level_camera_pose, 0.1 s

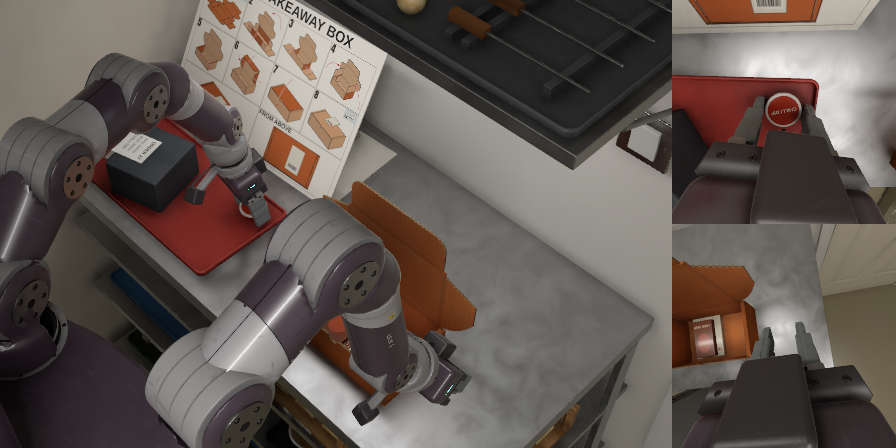R 150 1152 746, 44 79 43, 70 0 -71, 33. L -150 1287 1176, 17 98 13, 58 0 -82, 54. Base. Camera 1311, 0 75 66, 100 0 0
R538788437544579543570500429033 L462822544517598513558500418054 B500500500

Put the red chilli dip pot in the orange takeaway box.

R537788437 L463822544517598512558500418051
